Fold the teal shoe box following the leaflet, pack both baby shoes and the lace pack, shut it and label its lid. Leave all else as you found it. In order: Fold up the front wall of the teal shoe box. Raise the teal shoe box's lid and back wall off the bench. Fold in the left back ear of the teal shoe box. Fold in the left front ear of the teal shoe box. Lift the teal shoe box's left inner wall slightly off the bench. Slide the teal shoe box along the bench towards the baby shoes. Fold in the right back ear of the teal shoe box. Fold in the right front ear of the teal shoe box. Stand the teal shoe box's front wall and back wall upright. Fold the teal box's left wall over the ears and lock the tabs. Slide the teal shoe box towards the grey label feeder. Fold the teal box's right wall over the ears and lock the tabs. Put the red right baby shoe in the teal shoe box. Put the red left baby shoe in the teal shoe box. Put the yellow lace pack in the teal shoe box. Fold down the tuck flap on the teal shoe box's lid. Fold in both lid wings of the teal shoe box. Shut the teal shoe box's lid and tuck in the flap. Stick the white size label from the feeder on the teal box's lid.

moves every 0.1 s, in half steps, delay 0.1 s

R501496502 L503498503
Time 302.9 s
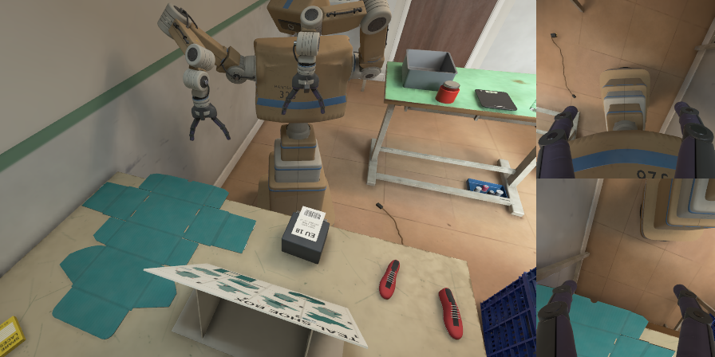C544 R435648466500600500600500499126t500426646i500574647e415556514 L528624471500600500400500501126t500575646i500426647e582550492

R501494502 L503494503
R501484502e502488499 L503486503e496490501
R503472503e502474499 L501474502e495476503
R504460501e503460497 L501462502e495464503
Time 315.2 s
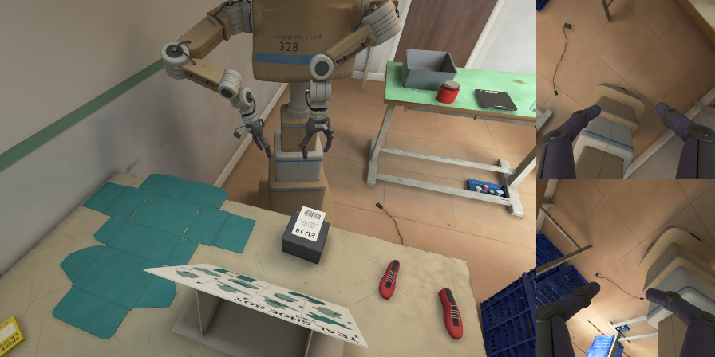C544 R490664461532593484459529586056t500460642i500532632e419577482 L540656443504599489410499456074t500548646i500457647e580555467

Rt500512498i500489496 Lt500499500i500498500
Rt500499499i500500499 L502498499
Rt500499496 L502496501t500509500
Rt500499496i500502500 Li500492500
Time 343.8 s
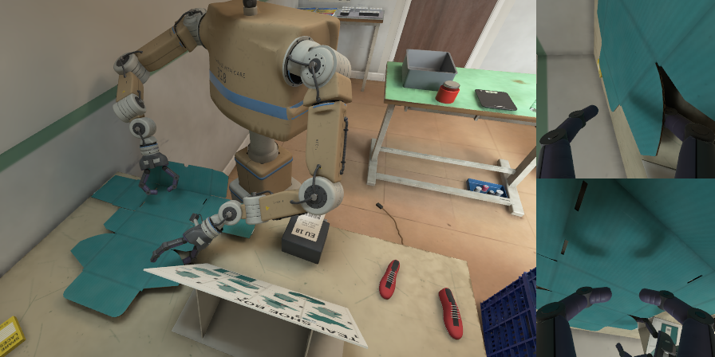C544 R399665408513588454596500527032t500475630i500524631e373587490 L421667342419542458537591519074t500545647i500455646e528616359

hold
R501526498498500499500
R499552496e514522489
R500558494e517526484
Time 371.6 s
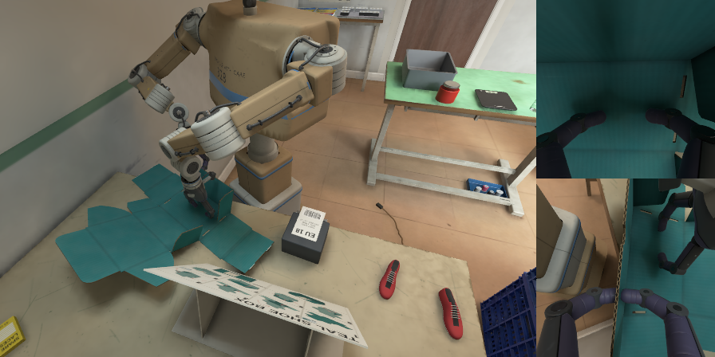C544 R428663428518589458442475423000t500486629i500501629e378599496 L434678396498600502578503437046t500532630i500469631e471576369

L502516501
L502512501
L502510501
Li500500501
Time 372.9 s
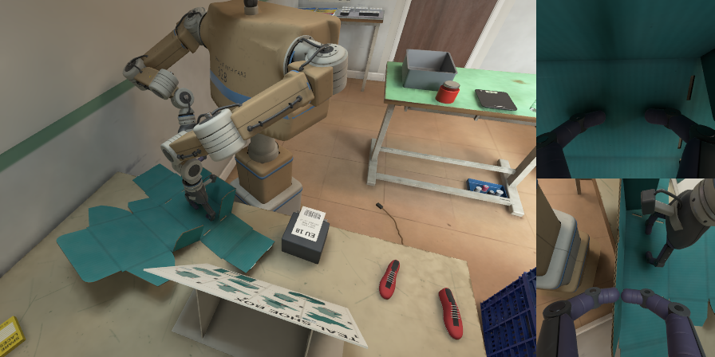C544 R425653433512587453439469427003t500484629i500503629e374592497 L434681396498600501578503437046t500531629i500468630e471578370

R386498477524500469500t500475514i500534516
R391526473511496478500t500481515 Lt500500504
R396548472503492484500t500490510i500513509
R398556470500492487500t500497504i500507504
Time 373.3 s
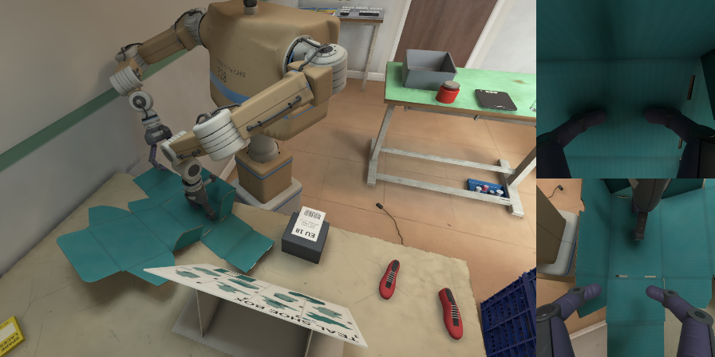C544 R403653430528590466434492425064t500458642i500538643e369584503 L434681396498600501578502437046t500531630i500469631e471578370

R403562468498498487500 Li500501501
R410566465496506486500
R421578463494522486500
R443582460493534490500 Lt500501504
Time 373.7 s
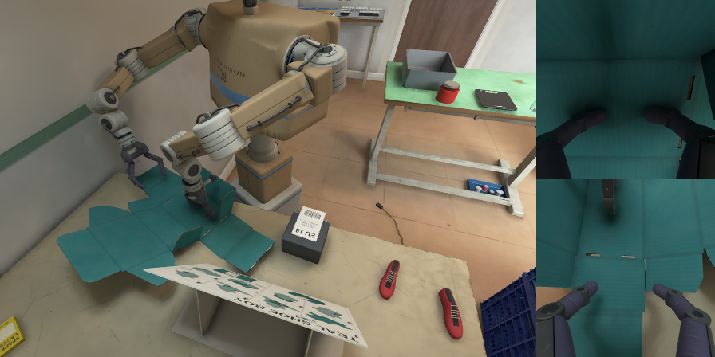C544 R383665423539586466435499424073t500455646i500545646e372586495 L434681396498600501578502437046t500531630i500469631e471578370

R483558464495526494500
R520526466496512499500
R542502471499504502500
R544494477
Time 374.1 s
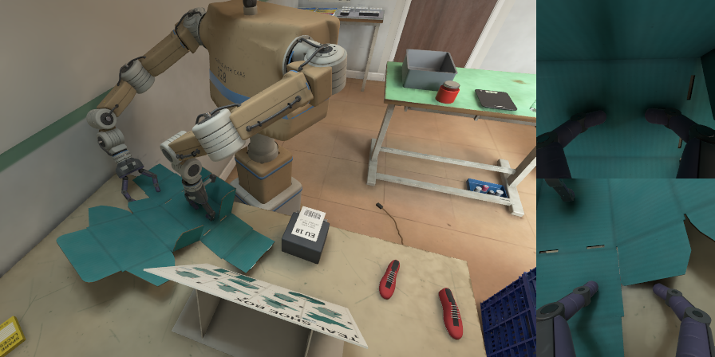C544 R378677415538582457424501435074t500455646i500545647e377592486 L434681396498600501578502437046t500531630i500469631e471578370

R535478496499500502500e490498520
R530464513500496500500
R534458525500492500500
R542458527500488500500
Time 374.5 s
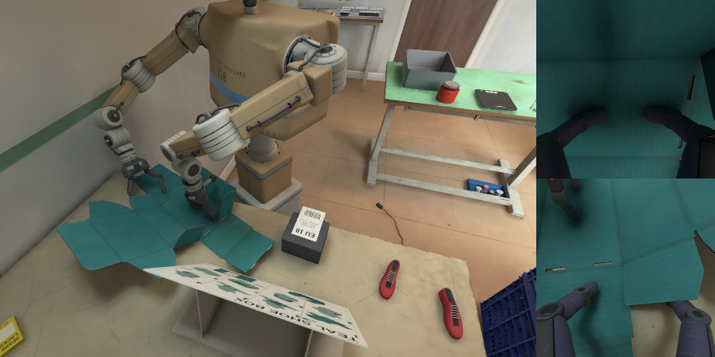C544 R384673414538582457424500435074t500455646i500545646e376593491 L434681396498600501578502437046t500531630i500469631e471578371

R548466522500486500500
R550474513500484500500
R548482499500486500500 Li500501500
R547488489500486500500i500497500
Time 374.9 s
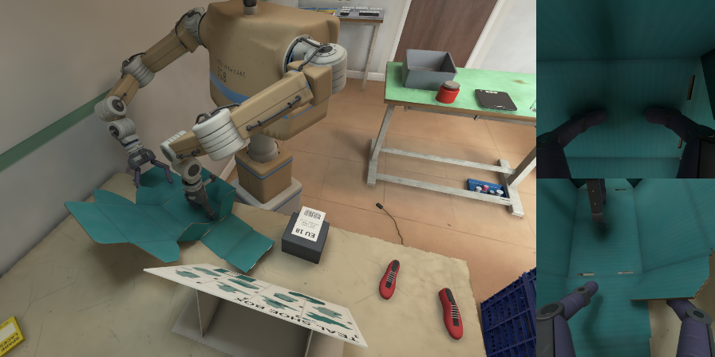C544 R393667419541582460430500429076t500455646i500547646e374592497 L434681396498600501578502437046t500531630i500469631e471578371

R545496480500488500500
R543504475501492498500
R538510469501496498500i500496500
R532516468500498500500
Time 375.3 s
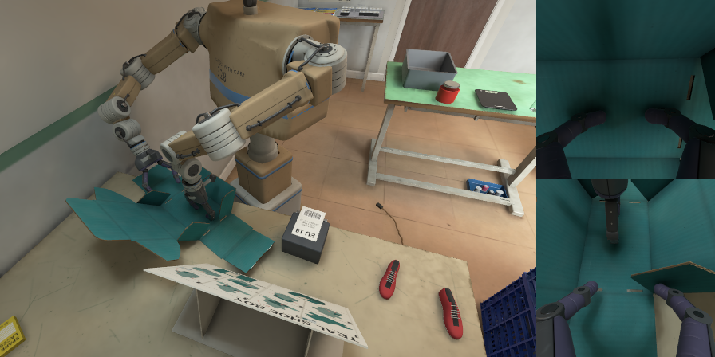C544 R401666415544582463435500424074t500455646i500546646e375593492 L434681396498600501578502437045t500531630i500469631e470578371

R524520467i500498501
R518524468
R510524472i500500501
R507522477i500501500
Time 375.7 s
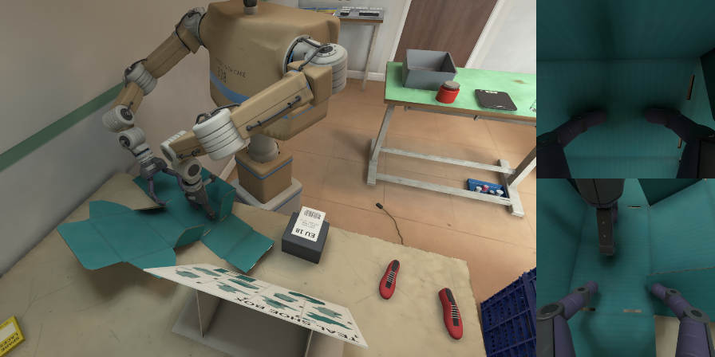C544 R406670409544582463436500423071t500455646i500543647e379595485 L434681396498600501578502437045t500531630i500469631e470578371

R504514487i500502500
R501500498i500503500
R493476525
R482454549i500504500 Li500500501
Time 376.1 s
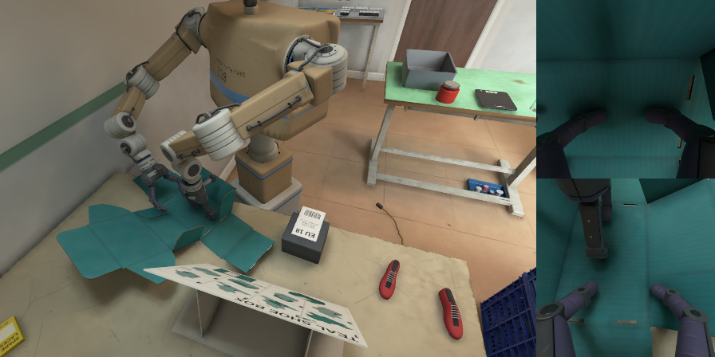C544 R407673406544582463436500423071t500455646i500542647e381596481 L434681396498600501578502437045t500531630i500469630e470578371

R455448560500504500500e458472565
R437456559499506502500i500503500
R439476572496496515500i500501500
R455494589491484531500i500499500
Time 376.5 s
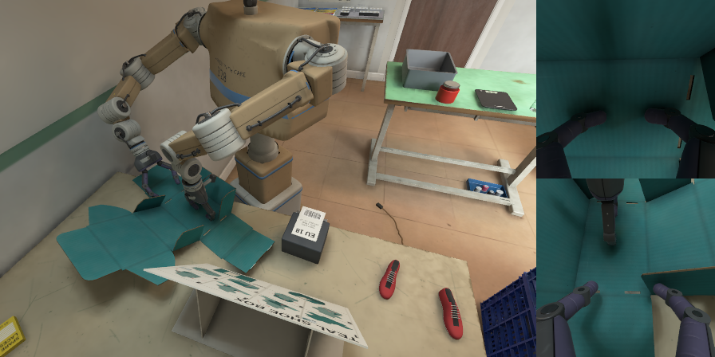C544 R399665416542582462434499425075t500455646i500546647e374591494 L434681396498600501578502437045t500531630i500469631e470578371

R473508598488476540500
R492514593484474541500
R526522583478470541500
R557528571474468538500 Li500499501
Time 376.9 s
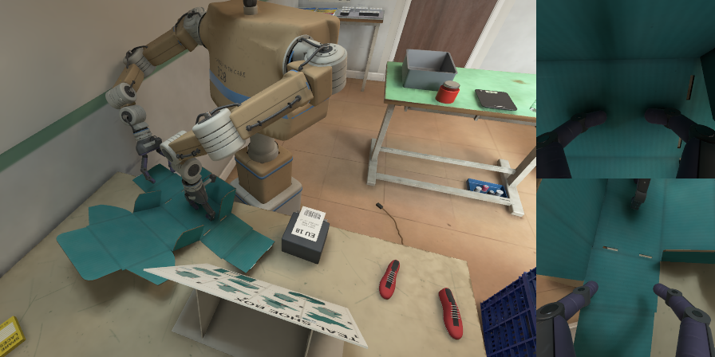C544 R391666435526587459448477418074t500455646i500545647e371589515 L434681396498600501578502437045t500531630i500469631e471578371

R563520533483480524500
R551508490e506516493
R538502463 Lt500501503
R530498461
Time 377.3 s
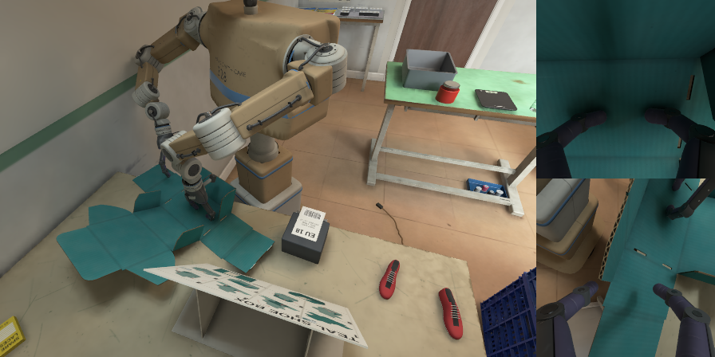C544 R401670442517586452466459415074t500455646i500545647e374593525 L434681396498600501578502437045t500531630i500469631e471578371

R514486465498490506500
R500474465497480512500
R491470458496474513500
R492472450497474512500
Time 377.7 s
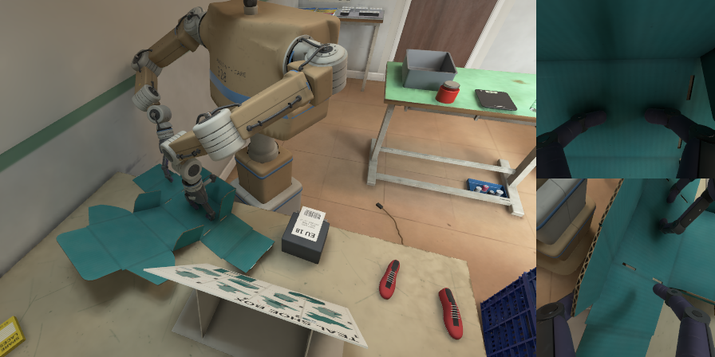C544 R405668434517586452473457414075t500454646i500545647e374594518 L434681396498600501578502437045t500531629i500469630e471578371

R495478444501482504500
R502484444507492496500
R513488450511498491500t500504501 Li500498501
R524492453512502489500
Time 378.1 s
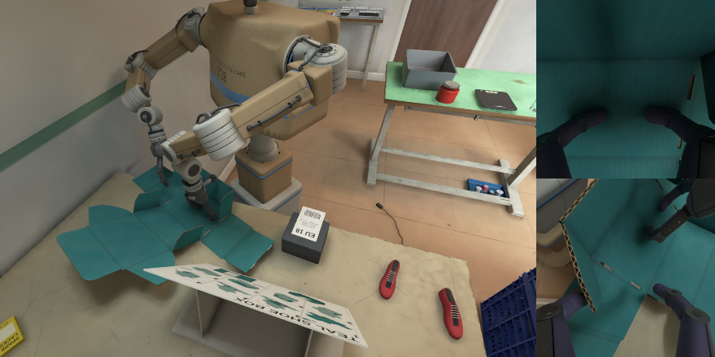C544 R403664424521587455486457411077t500452646i500545647e373592506 L434681396498600501578502437045t500531629i500469630e471578371

R526500462516518482500t500505501
R525510470522534473500
R527518479528544469500t500504500 Lt500500503
R531524486530544469500
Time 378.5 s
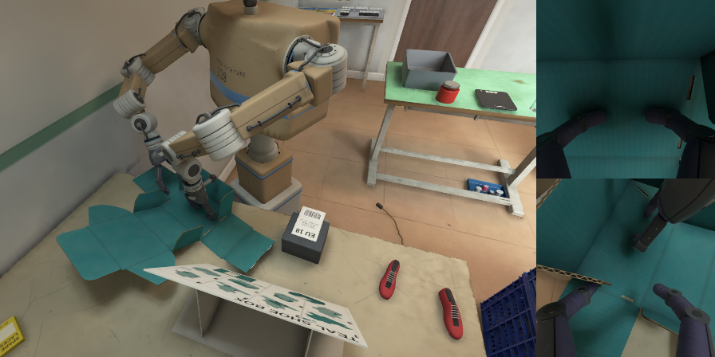C544 R408665416528588462471470409074t500454647i500545647e375593493 L434681396498600501578502437045t500531629i500469630e471578371

R533528495531538474500
R532526503527528479500
R533524510518516487500t500499499
R528520510508504494500t500498499
